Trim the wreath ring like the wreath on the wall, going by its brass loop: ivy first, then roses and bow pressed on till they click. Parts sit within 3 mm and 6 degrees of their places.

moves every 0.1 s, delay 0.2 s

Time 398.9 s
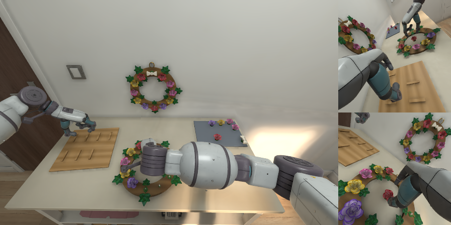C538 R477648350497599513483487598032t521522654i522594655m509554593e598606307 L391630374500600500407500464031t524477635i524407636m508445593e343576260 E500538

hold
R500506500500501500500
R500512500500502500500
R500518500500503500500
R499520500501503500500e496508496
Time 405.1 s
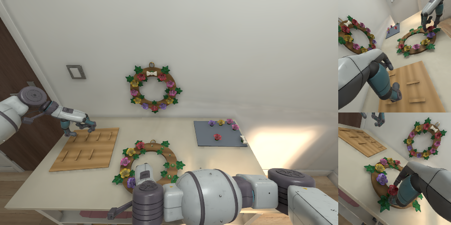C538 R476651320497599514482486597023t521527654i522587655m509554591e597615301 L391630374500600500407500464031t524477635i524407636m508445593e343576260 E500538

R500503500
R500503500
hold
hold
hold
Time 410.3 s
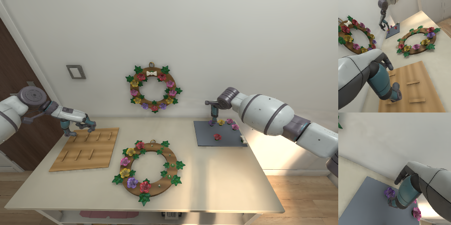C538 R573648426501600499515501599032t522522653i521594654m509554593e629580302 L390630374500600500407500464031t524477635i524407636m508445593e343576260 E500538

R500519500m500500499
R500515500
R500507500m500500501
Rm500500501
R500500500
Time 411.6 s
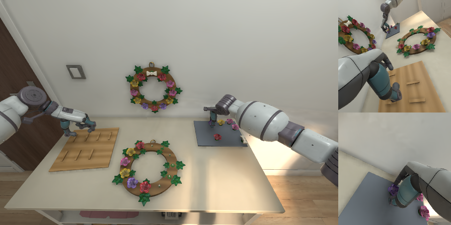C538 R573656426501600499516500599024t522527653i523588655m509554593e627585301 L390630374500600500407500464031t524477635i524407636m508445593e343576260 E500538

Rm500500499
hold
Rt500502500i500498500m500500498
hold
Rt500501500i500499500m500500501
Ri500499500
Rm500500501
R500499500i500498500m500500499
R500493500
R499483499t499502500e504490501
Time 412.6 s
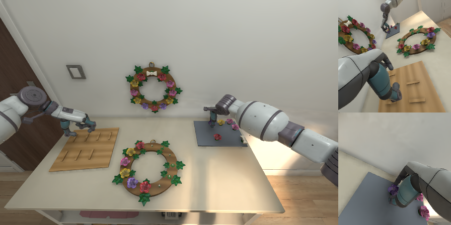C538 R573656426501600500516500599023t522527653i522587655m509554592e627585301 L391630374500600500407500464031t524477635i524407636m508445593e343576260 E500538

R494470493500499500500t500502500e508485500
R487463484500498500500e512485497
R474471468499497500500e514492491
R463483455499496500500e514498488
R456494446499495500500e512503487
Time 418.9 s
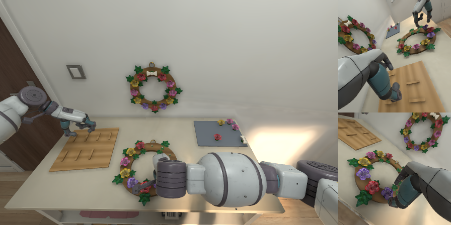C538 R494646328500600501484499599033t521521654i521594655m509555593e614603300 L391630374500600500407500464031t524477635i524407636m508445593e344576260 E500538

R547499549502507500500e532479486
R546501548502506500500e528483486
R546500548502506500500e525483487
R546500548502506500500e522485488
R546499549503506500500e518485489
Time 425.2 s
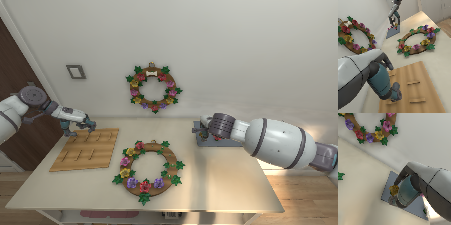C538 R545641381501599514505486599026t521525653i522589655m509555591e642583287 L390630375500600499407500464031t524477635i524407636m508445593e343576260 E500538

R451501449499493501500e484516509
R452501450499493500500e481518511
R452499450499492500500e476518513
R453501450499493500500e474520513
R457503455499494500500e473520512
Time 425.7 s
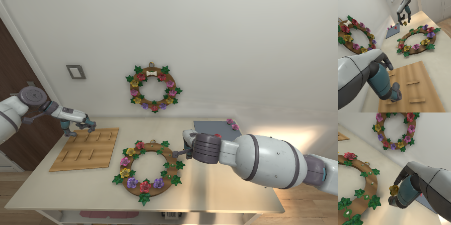C538 R521640355499599514493486599026t521525653i522589655m509555591e635591290 L390630374500600499407500464031t524477635i524407636m508445593e343576260 E500538

R464506462499495500500e475519510
R477510476500496500500
R489514487
R497509497
hold
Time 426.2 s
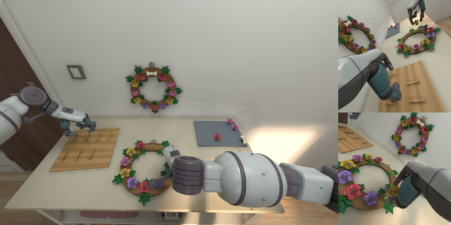C538 R502643334498599513483487598026t521525653i522589655m509555591e624600295 L391630374500600499407500464031t524477635i524407636m508445593e344576260 E500538

hold
R500501500499499500500
hold
R500500500500500500500
R500502500
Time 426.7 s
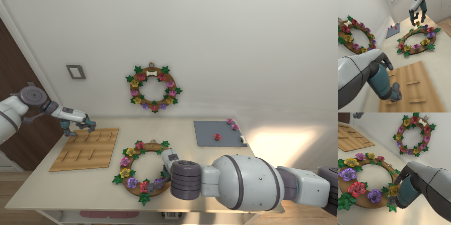C538 R501645333497599513482487597026t521525653i522589655m509555591e623602294 L391630374500600500407500464031t524477635i524407636m508445593e343576260 E500538

R499506501
R499511501500500499500
R499513500
R500512500
R500509501501500500500
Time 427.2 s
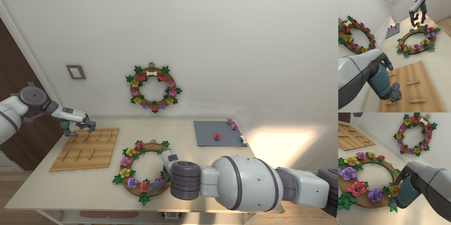C538 R501647334498599513482487597026t521525653i522589655m509555591e622603294 L390630374500600500407500464031t524477635i524407636m508445593e343576260 E500538

R500506501
R500503500
hold
hold
hold
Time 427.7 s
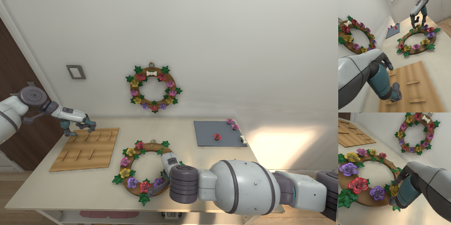C538 R500652334498599514482486597027t521525653i522589655m509555591e622605292 L391630374500600500407500464031t524477635i524407636m508445593e343576260 E500538

hold
R501500500
Re500497503
hold
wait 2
R500501499
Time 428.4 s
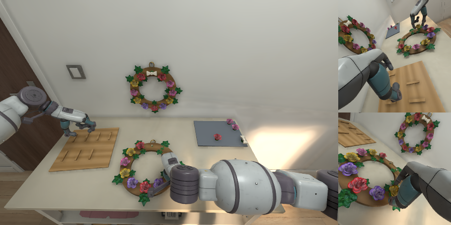C538 R501651334498599514482486597027t521525653i522589655m509555591e623604293 L390630374500600499407500464031t524477635i524407636m508445593e343576260 E500538

R500502499
R500503500
hold
R499503500
hold
R500502500
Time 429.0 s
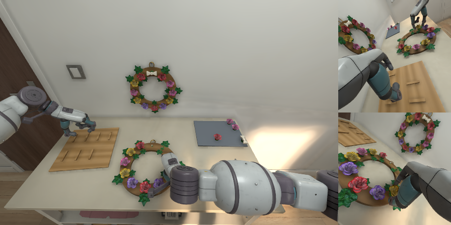C538 R501652334498599514482486597027t521525653i522589655m509555591e623604292 L390630374500600500407500464031t524477635i524407636m508445593e343576260 E500538

hold
hold
hold
Ri500499500
Rt499500500i500499500
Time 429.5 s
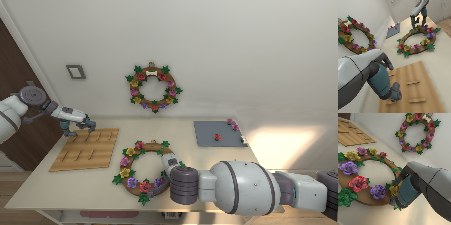C538 R501653334498599514482486597027t521525653i522589655m509555591e622604292 L391630374500600500407500464031t524477635i524407636m508445593e343576260 E500538

Rt500499500i500501500
hold
Rt501498500i500502500
Rt500498500
Rt500496500i499505500
Rt500497500m500500501
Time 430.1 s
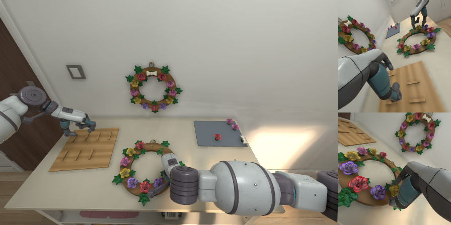C538 R501653334498599514482486597029t521523653i522591655m509555591e623604292 L391630374500600500407500464031t524477635i524407636m508445593e343576260 E500538

Rm500500502
hold
R500496500i500501500
R500489500
R507481506500502500500
R519477515499504500500e513482502
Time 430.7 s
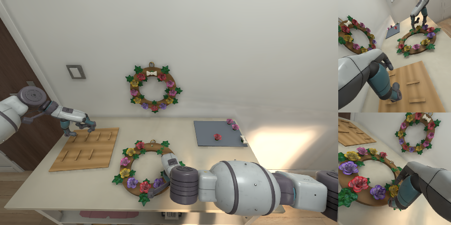C538 R501652333498599514482486597035t521520653i521596655m509555592e623604292 L390630374500600499407500464031t524477635i524407636m508445593e343576260 E500538

R534480527499507500500e523476496
R547489535499509500500e529475489
R554497541499510500500e531478484
R556500542499510500500e529480483
R555500543499511500500e525480484
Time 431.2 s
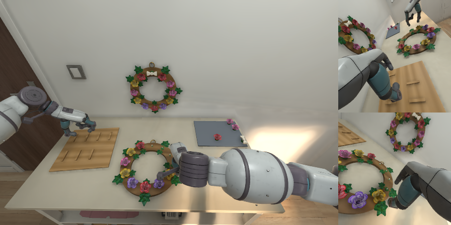C538 R513644343499599513490487599035t521520653i521596655m509555592e630596291 L391630374500600500407500464031t524477635i524407636m508445593e344576260 E500538

R555500543499511500500e522482486
R555500543499511500500e519483488
R556501542499510500500e516486489
R556499543500510500500e513486491
R556500542500511500500e510488493
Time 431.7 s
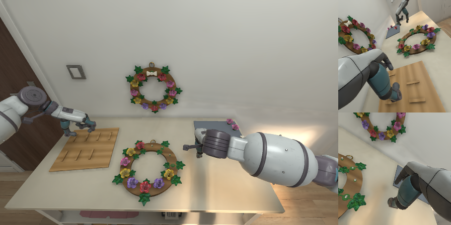C538 R541644365501599510509490599035t521520653i521596655m509555592e643586284 L390630374500600499407500464031t524477635i524407636m508445593e343576260 E500538

R556500542499511500500e507490496
R555499543499511500500e505491499
R555500543500510500500e502492501
R555501542500510499500e500494503
R556500543500511500500e498495506
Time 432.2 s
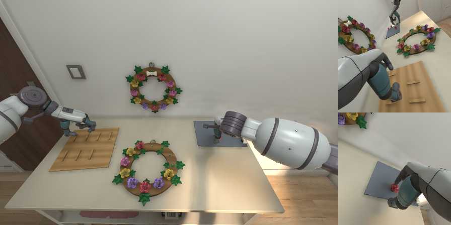C538 R569644386503600507527492596035t521520653i521596655m509555592e648580281 L390630374500600500407500464031t524477635i524407636m508445593e343576260 E500538

R555500543500511500500e495497509
R552500541500510500500e494498510
R547501536500509500500e492498511
R536504527500507499500
R523505518501504499500
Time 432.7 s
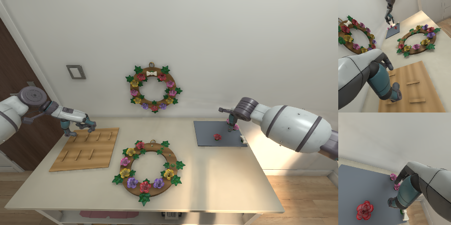C538 R597644408503600505544494590035t521520653i521596655m509555592e646578284 L390630374500600500407500464031t524477635i524407636m508445593e343576260 E500538

R511506509501502499500
R504504503
hold
R499501500500500500500
hold
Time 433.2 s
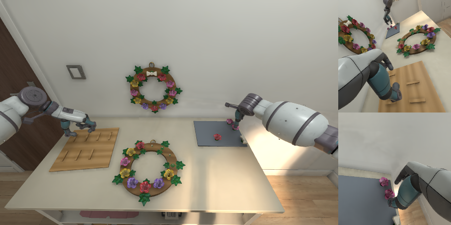C538 R608646417504600505550494586035t521520653i521596655m509555592e644578288 L391630374500600499407500464031t524477635i524407636m508445593e343576260 E500538

R499500500
hold
hold
R499505500500502500500t500501501i500499500
R499511501500504500500
R499518501500505500500t500501500
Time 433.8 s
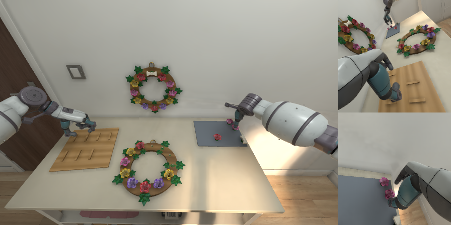C538 R608647416504600505550494586035t521520653i521596655m509555592e644578288 L391630374500600499407500464031t524477635i524407636m508445593e343576260 E500538

R500520501500505500500
R500519500
R499514500
R500507500
hold
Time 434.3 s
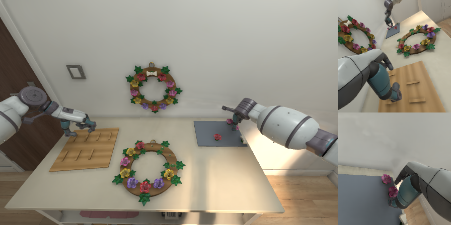C538 R607655417504600504556494583034t521521653i521595655m509555592e641583289 L391630374500600499407500464031t524477635i524407636m508445593e343576260 E500538

hold
R500500500
hold
Rt500503500i500496500
Rt500506500i501493500
Rt500509500i501490500
Rt500505500i501495500
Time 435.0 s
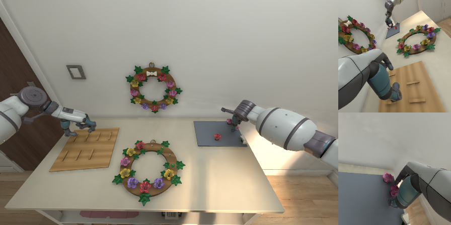C538 R607656417504600505556494583031t521522653i521593655m509555592e640584289 L390630374500600500407500464031t524477635i524407636m508445593e343576260 E500538

Rt500499500i500499500
Rm500500499
hold
Rt500502500i500498500
Rm500500499
hold
Ri500498500
R500499500
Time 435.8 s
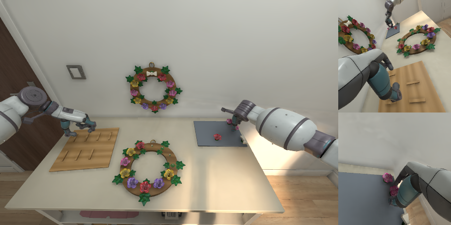C538 R607656417504600505556494583026t521525653i522589655m509555591e640584289 L391630375500600500407500464031t524477635i524407636m508445593e343576260 E500538

R500494500e502494501
R499485500i500498499
R495472497500497500500
R487465491500493500500
R471468481500488500500
R456479471500485500500e513491488
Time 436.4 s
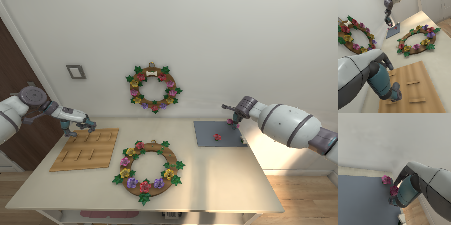C538 R606649416504600505554494584026t521525653i522588655m509555591e642581289 L390630374500600499407500464031t524477635i524407636m508445593e343576260 E500538

R446492464499483500500e511495489
R445497463499482500500e509498490
R443501462499482500500e506501492
R443501462499482501500e503502494
R443501462499481501500e501503496
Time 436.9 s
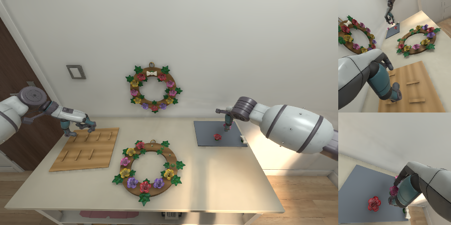C538 R583641400503600506529493595025t521525653i522588655m509555591e647577283 L391630374500600499407500464031t524477635i524407636m508445593e343576260 E500538

R443501463499481501500e499504499
R443502462499482501500e497505502
R443501463499482501500e495505504
R443501463500482501500e493506506
R443501463500482500500e491507509
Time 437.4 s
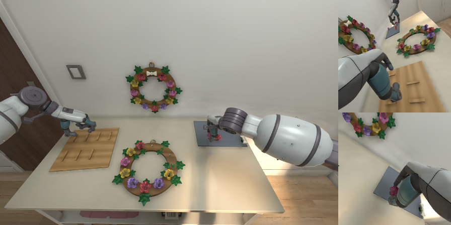C538 R555641381501600506498494600025t521526653i522587654m509555591e648578282 L391630374500600499407500464031t524477635i524407636m508445593e343576260 E500538

R443502462499482500500e488509511
R443499463499481501500e486509513
R444500463499482501500e484509514
R445502464499482501500e482510516
R451502468499484500500e481509516
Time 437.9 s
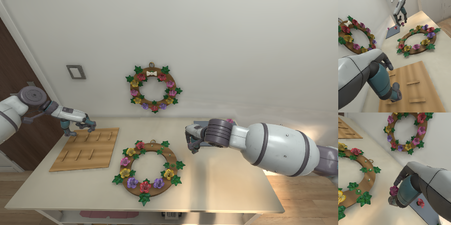C538 R526641363499600506467494594025t521526653i522587654m509555591e643582287 L390630374500600499407500464031t524477635i524407636m508445593e343576260 E500538

R459507473499486500500e483510513
R473510482500491501500e488509507
R487512491500495501500e494507502
R497509497
hold
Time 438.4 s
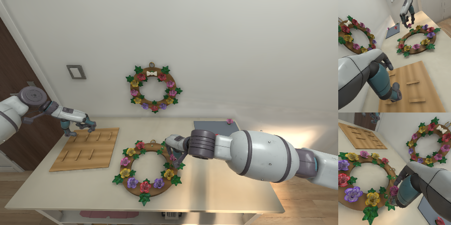C538 R506644349497600506447494584025t521526653i522587654m509555591e634587294 L391630374500600499407500464031t524477635i524407636m508445593e344576260 E500538

hold
hold
hold
R500507502
R500513502
R499515501
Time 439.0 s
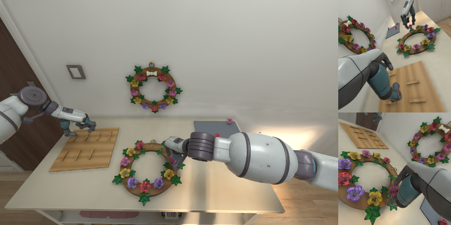C538 R506645349497600505446494584026t521525653i522588655m509555591e634588293 L391630374500600500407500464031t524477635i524407636m508445593e343576260 E500538

R499511500
R500507500
hold
hold
hold
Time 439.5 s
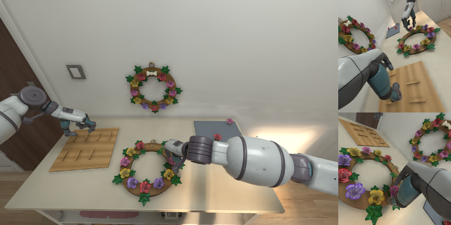C538 R505651349497600505446494584026t521525653i522588655m509555591e633591292 L391630374500600499407500464031t524477635i524407636m508445593e343576260 E500538

R500501500
R500502500
R500503500
R499502500
R500503500
R500503500
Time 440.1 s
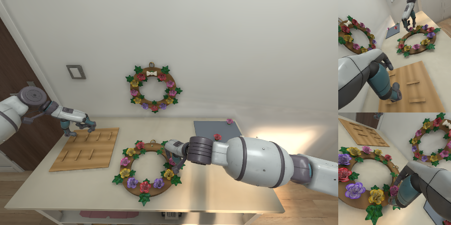C538 R506652349497600505446494584026t521525654i522588655m509555591e633591292 L390630374500600500407500464031t524477635i524407636m508445593e343576260 E500538

hold
hold
hold
R500493500
R498486500
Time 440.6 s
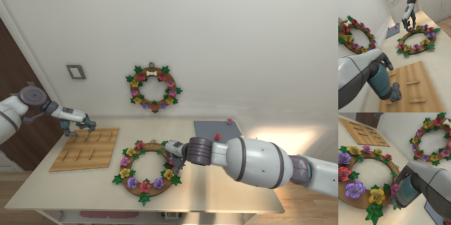C538 R506652349497600505446494584025t521526653i522587654m509555591e633592292 L390630374500600500407500464031t524477635i524407636m508445593e343576260 E500538

R490476500500499500500
R478472501e484491521
R459477502499499500500e467498531
R444489502499498499500e453508535
R439509501500497499500e447519529
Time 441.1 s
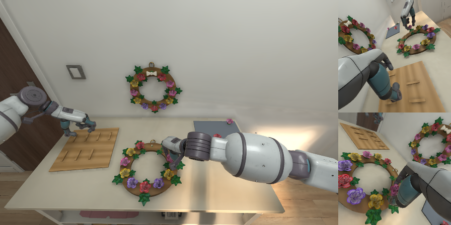C538 R501644349497600505445494583025t521526653i522587654m509555591e630590296 L390630374500600500407500464031t524477635i524407636m508445593e343576260 E500538

R446523501e452522520
R466537500500499500500e469524506
R485541499500499501500e486522495
R498535500e497517491
R501524500e500511492
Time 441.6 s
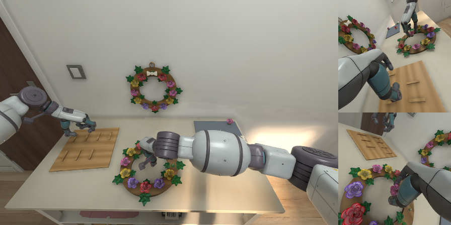C538 R476649350498600504443495582025t521526653i522587654m509555591e608597308 L391630374500600499407500464031t524477635i524407636m508445593e344576260 E500538

R501512500
R500505500
hold
Rt500502500m500500502
Rt500505500i500497500
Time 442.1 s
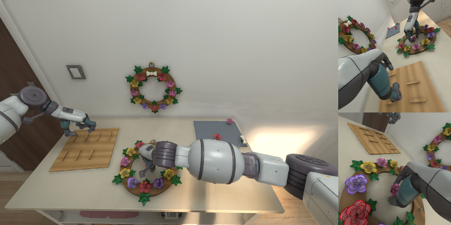C538 R475660350497600505442494581024t521526653i522587654m509555591e607602305 L390630374500600500407500464031t524477635i524407636m508445593e343576260 E500538

Rt500501500i500501500
Rt500501500i500499500m499500500
Rt500499500i500501500m500500499
Rt500496500i499504500m500499500
Rt500493500i499508500m500500501
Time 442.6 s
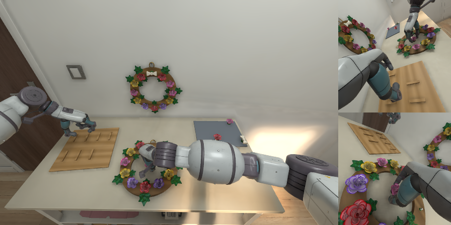C538 R475660350497600505442494581022t521529653i522587654m509555593e607603305 L390630374500600500407500464031t524477635i524407636m508445593e343576260 E500538

Rt500492500i499509500
hold
hold
hold
hold
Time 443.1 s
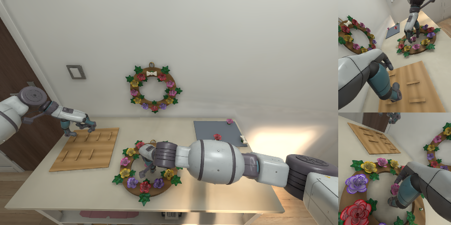C538 R475660350497600505442494581034t521521653i521596655m509555593e607603305 L391630374500600500407500464031t524477635i524407636m508445593e343576260 E500538

R500497500
R500492500
R500486500
R500481500
R500479501
R500482500
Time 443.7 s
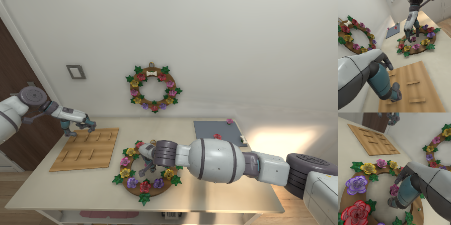C538 R475658350497600505442494581035t521520653i521596655m508555593e607602306 L391630374500600500407500464031t524477635i524407636m508445593e343576260 E500538

R500489500e501492505
hold
hold
R500500500
hold
